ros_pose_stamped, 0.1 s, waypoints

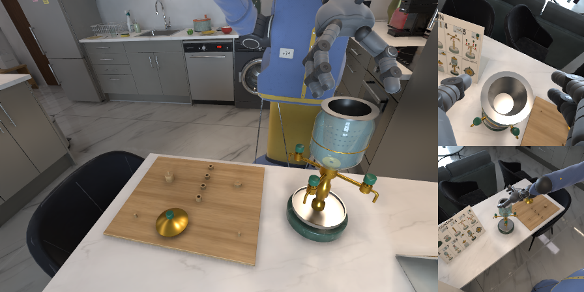R 802 171 1183, 67 32 -67, 53 -84 12, 122, tips 0 -73 176, 15 72 178, -15 71 178. Base. Camera 1258 102 1343, -72 -36 -59, -40 92 -7
pose: {position: {x: 0.8022, y: 0.1711, z: 1.1825}, orientation: {x: -0.871, y: -0.277, z: -0.401, w: 0.057}}
gripper: {position: 0.1217}
thumb: {thumb_x: 0.0000, thumb_y: -0.0726, thumb_z: 0.1764}
index: {index_x: 0.0152, index_y: 0.0718, index_z: 0.1779}
middle: {middle_x: -0.0152, middle_y: 0.0714, middle_z: 0.1779}
base: {forward: 0.0000, left: 0.0000, turn_left: 0.000}

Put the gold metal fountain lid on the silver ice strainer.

pose: {position: {x: 0.8082, y: 0.1573, z: 1.1925}, orientation: {x: -0.871, y: -0.277, z: -0.402, w: 0.057}}
gripper: {position: 0.1154}
thumb: {thumb_x: 0.0000, thumb_y: -0.0676, thumb_z: 0.1764}
index: {index_x: 0.0152, index_y: 0.0668, index_z: 0.1779}
middle: {middle_x: -0.0152, middle_y: 0.0664, middle_z: 0.1779}
base: {forward: 0.0000, left: 0.0000, turn_left: 0.001}
